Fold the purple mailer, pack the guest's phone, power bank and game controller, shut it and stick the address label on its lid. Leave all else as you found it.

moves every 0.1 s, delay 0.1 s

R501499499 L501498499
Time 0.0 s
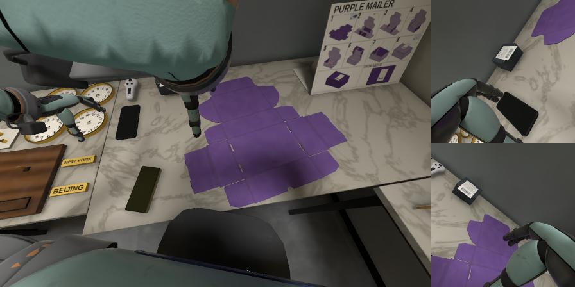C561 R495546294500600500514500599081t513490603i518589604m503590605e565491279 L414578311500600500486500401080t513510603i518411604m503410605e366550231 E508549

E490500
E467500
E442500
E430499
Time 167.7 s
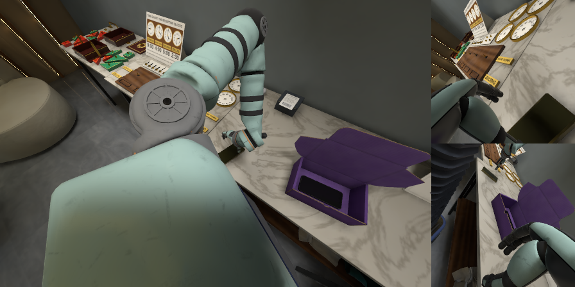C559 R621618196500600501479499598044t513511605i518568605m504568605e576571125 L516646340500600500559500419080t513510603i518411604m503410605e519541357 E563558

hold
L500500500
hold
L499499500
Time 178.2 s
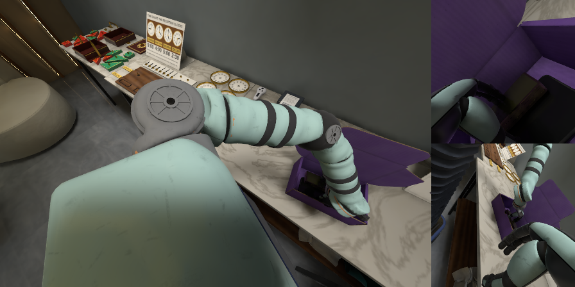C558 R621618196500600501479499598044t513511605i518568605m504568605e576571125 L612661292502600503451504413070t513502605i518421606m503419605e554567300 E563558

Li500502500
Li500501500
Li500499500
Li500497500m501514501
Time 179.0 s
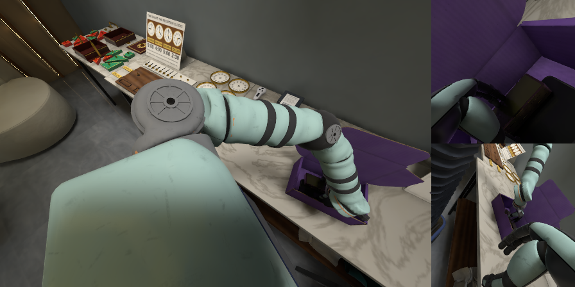C558 R621618196500600501479499598044t513511605i518568605m504568605e576571125 L612661292501600503451503413068t513503605i518419606m504424605e554567301 E563558

L497491497m500507502
L497475498m500506501
L497460498m499497500
R497498500 L496456497m499491499
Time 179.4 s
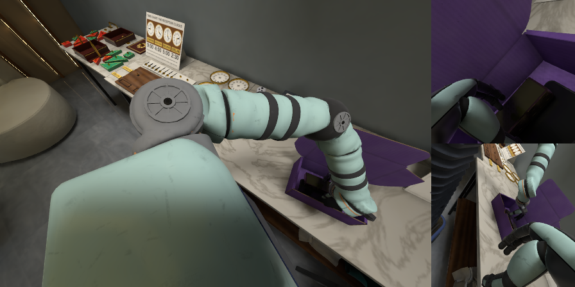C559 R621618196500600501479499598044t513511605i518568605m504568605e575570125 L610651291500600501451501413066t513503605i518419606m504429607e555557304 E563558

L493459491m499490499
L488466482m500493499
L486475480
L491487488
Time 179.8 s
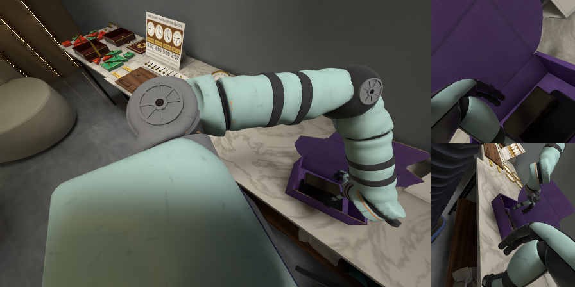C558 R621618196500600501479499598044t513511605i518568605m504568605e575570125 L608638285501600500451500413071t513503605i518419606m503419606e556546305 E563558

hold
hold
R498477501 L490480496
R498455500 L481461491
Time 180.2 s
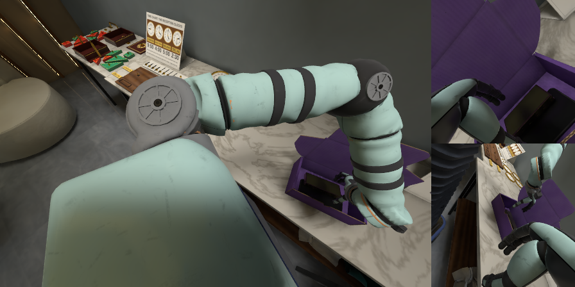C558 R621614196500600501479499598044t513511605i518568605m504568605e575568124 L605633283500600500451500413071t513503605i518419606m504419606e556539304 E563558

R497448500 L478455489
R498448500 L478455490e493466504
R499449500 L479455490
R499450500 L479456491
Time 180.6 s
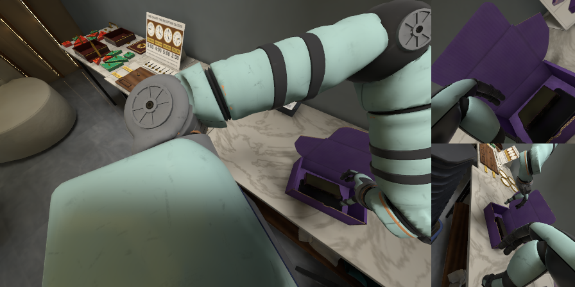C558 R621592196500600500479500598044t513511605i518568605m504568605e577554123 L596614278501600500451500413071t513503605i518419606m504419606e553523306 E563558

R499449501 L479456491
R499452501 L479455490
R498471500 L478455490
L478455490
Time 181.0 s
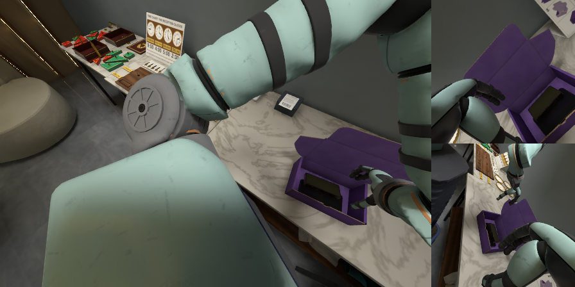C558 R621574196500600500479500598044t513511605i518568605m504568605e578543124 L587594274501600500451500413071t513503605i518419606m504419606e546507306 E563558

R498498500 L478455490
L479455490
L479456490
L479459491
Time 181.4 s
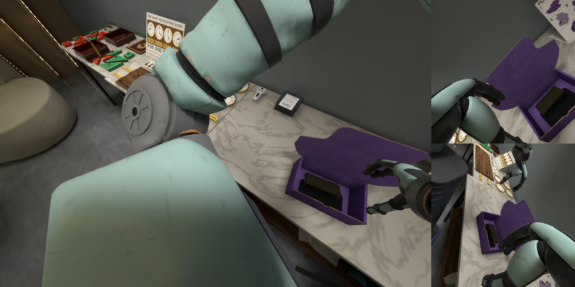C558 R621574196500600501479499598044t513511605i518568605m504568605e578543124 L579575269500600500451500413071t513503605i518419606m504419606e537494306 E563558

L486474495
L494490498
hold
hold
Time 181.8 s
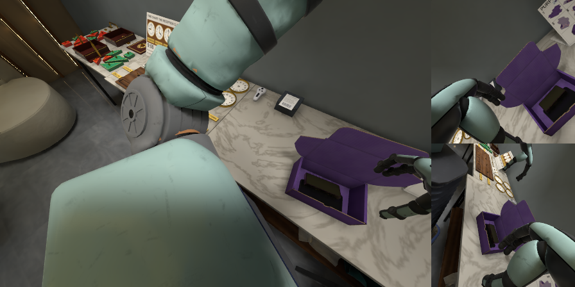C558 R621574196500600501479499598044t513511605i518568605m504568605e579543124 L576569267500600500451500413071t513503605i518419606m504419606e534490306 E563558

hold
hold
hold
L497498501
L498498501
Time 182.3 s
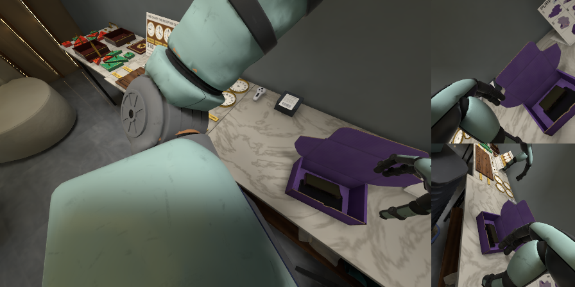C558 R621574196500600501479499598044t513511605i518568605m504568605e578543124 L575569267500600500451500413071t513503605i518419606m504419606e534490306 E563558

hold
hold
hold
R499501501e501505501 L498501501e502506502
R499506501e501509501 L498506501e502511502
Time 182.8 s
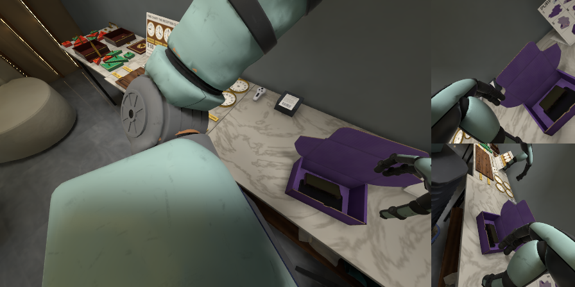C558 R621574196500600501479499598044t513511605i518568605m504568605e578544124 L575569268500600500451500413071t513503605i518419606m504419606e534491306 E563558

R499511501e501512500 L499512501e502514501
R499515501e501516500 L499515500e503517501
R499519500e501519500 L499519500e505521501
R499524500e500521500 L499524501e506524501
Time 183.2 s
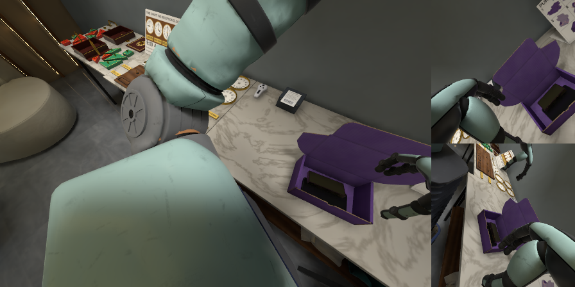C559 R620574195500600501479499598044t513511605i518568605m504568605e577544123 L574569267500600500451500413071t513503605i518419606m504419606e534492306 E563558

R498525501e501522500 L499525501e507524501
R498522501e501520500 L499522500e506523501
R499518500499500501500e501519500 L498519500e505521502
R498518500e502520501 L498519501500500501500e505521502
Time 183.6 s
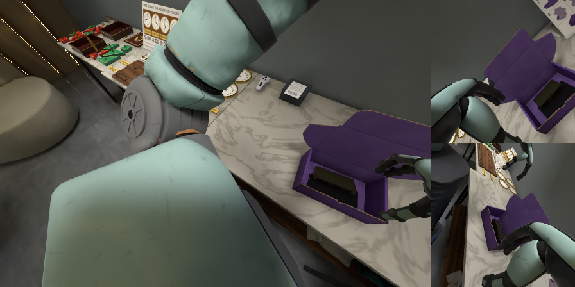C559 R616575194499600500479500598044t513511605i518568605m504568605e574543121 L570570265500600500451500413071t513503605i518419606m504419606e533492305 E563558

R498519501500500500500e501522500 L499519501e505521502
R499520501e501524500 L499519501e506522502
R499520500e502526500 L499520500e506522503
R498520500e503528500 L499520500e507522502
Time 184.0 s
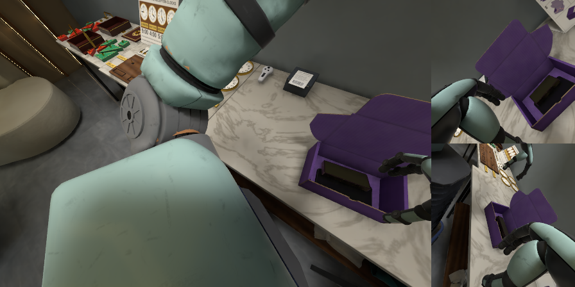C560 R613574192499600500479500598044t513511605i518568605m504568605e571542119 L567569263499600500451499413071t513503605i518419606m504419606e531491304 E563558

R498519501e503529500 L498520500e507522502
R498519501e503529501 L498520501e507522503
R498519500e503530501 L498520501e507522503
R498518500e504530501 L499519500e507522503
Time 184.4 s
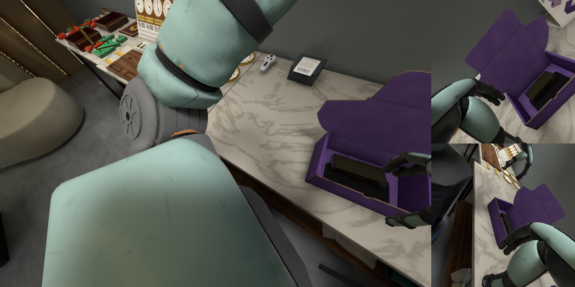C561 R608574190499600500478500598044t513511605i518568605m504568605e567546117 L561568261499600500451499413071t513503605i518419606m504419606e529491303 E563558

R498519500e504530501 L499519500e507523503
R499520500e504531501 L498520500e507523503
R499520500e504531502 L498520500e507523503
R498520500e504532502 L498521500e508524503
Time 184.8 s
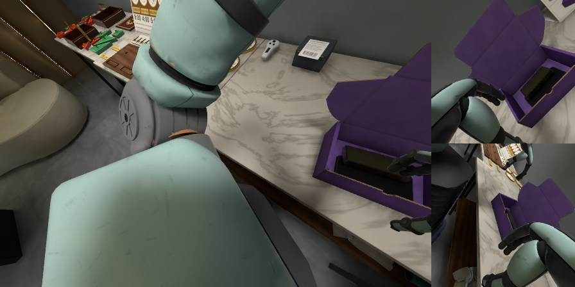C561 R602571187499600500478500598044t513511605i518568605m504568605e563549114 L556566258499600500451499413071t513503605i518419606m504419606e526490301 E563558

R497519500e504532502 L498519500e508524503
R498515500e504529502 L499517501e507523504
R498511500e505524502 L500515501499500500500e506521505
R497506500e503516501 L500511501499500501500e506516504
